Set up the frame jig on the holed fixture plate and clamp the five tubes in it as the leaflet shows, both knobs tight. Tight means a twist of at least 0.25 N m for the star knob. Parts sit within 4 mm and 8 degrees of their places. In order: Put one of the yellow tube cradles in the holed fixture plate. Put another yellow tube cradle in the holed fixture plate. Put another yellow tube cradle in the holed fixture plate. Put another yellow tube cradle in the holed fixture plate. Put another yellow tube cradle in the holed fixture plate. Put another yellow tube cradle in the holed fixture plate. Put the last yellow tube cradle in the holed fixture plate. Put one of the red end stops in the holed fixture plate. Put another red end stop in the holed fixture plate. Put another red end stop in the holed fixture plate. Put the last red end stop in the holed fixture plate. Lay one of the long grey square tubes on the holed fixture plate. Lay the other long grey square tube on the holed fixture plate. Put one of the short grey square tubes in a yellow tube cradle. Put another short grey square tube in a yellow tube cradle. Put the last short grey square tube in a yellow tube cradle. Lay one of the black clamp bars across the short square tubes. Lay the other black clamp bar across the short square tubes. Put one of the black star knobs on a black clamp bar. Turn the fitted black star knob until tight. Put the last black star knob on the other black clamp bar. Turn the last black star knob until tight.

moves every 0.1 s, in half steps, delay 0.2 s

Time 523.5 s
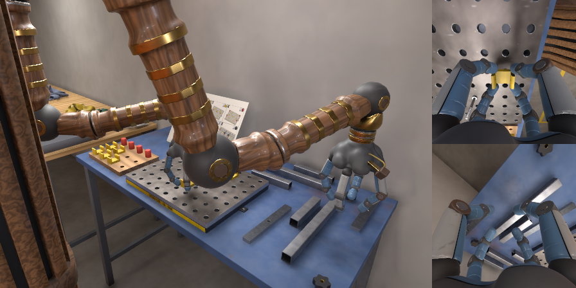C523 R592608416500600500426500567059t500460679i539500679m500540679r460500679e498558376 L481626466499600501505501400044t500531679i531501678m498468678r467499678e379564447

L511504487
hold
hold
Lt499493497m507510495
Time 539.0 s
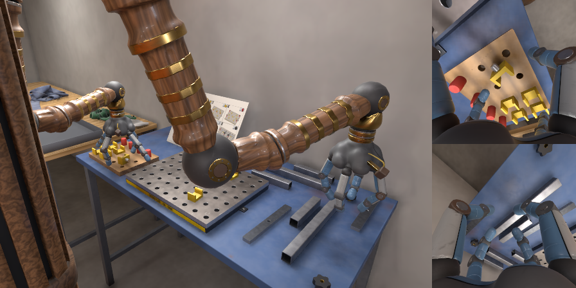C523 R592608416500600500426500567059t500460679i539500679m500540679r460500679e498559376 L400634537500600499452499412117t500574679i646500658m500438679r354500657e361564440

L498502499t500488500m500512500
Lt500488500m500512500
Lt500495500m500506500
Lt500494500m500506500
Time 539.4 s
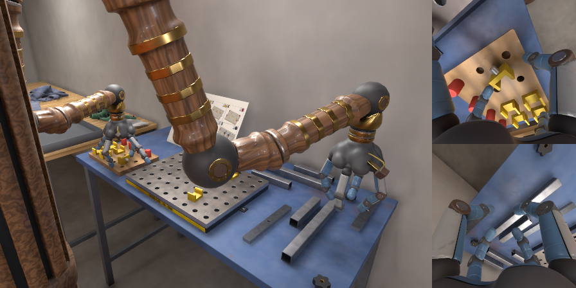C523 R592608416500600500426500567059t500460679i539500679m500540679r460500679e498559376 L400637537500600500452500412089t500561679i646500658m500452679r354500657e361564440

Lt500494500m500506500
hold
Lt500494500m500506500
Lt500494500m500506500
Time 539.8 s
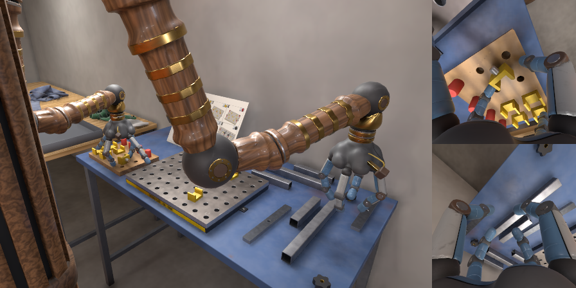C523 R592608416500600500426500567059t500460679i539500679m500540679r460500679e498559376 L400636537500600500452500412072t500552679i646500658m500460679r354500657e361564440

Lt500494500m500506500
Lt500494500m500506500
Lt500494500m500506500
Lt500494500m500506500
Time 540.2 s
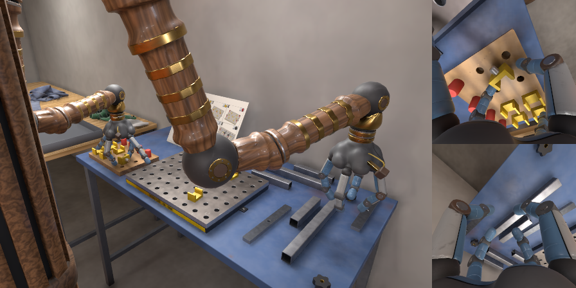C523 R592608416500600500426500567059t500460679i539500679m500540679r460500679e498559376 L400636537500600500452500412058t500545679i646500658m500467679r354500657e361564440

Lt500494500m500501499
Lt500494500
Lt500494499
Lt500494500
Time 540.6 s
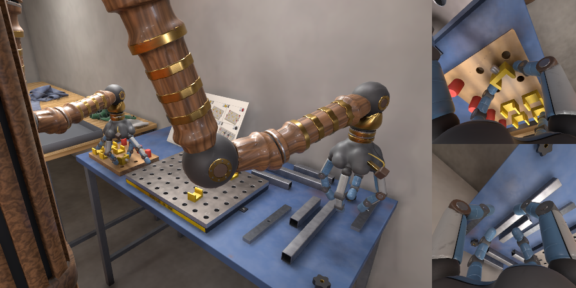C523 R592608416500600500426500567059t500460679i539500679m500540679r460500679e498559376 L400636537500600500452500412047t500537679i646500658m500471679r354500657e361564440

Lt500495500
Lt500498499i499500501m500504499r501500501
Lt500496497i494500505m500509496r505500504
Li492500506m500510496r507500506
Lt500494497i492500506m500510496r508500506
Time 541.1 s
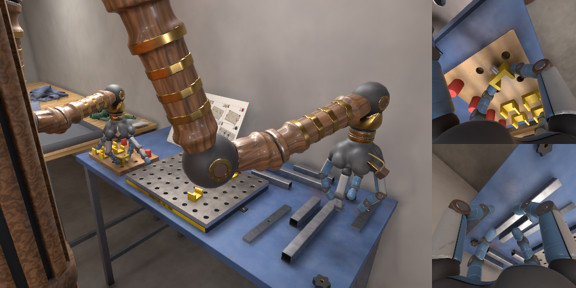C523 R592608416500600500426500567059t500460679i539500679m500540679r460500679e498559376 L400636537500600500452500412043t500532679i646500658m500470679r354500657e361564440

Li492500506m500509497r508500506
L499496498i492500505m500508497r508500506
L499490498i492500505r508500505
L498486499i492500505r508500505
